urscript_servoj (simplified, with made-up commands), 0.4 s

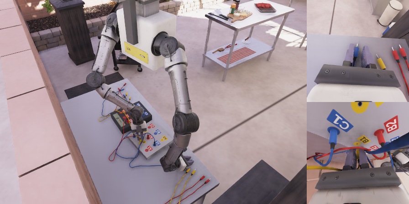R joints 48 -8 -122 82 19 -54 73, 264 185 72, 27 37 -89, -80 60 0, 11. L joints 42 46 -124 63 92 -78 7, 145 505 22, -83 32 -45, 35 94 0, 22. Torso joints 629. Base. Camera 768 846 1163, -50 -53 -68, -71 70 -2
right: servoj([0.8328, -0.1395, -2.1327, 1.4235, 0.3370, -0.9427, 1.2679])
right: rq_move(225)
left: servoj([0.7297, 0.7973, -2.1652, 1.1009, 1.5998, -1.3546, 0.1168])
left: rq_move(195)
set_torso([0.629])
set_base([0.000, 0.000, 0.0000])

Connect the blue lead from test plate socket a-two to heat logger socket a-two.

right: servoj([0.8257, -0.1369, -2.1349, 1.4109, 0.3321, -0.9310, 1.2652])
right: rq_move(255)
left: servoj([0.7253, 0.7929, -2.1643, 1.0955, 1.6009, -1.3525, 0.1165])
left: rq_move(255)
set_base([0.000, 0.000, -0.0005])
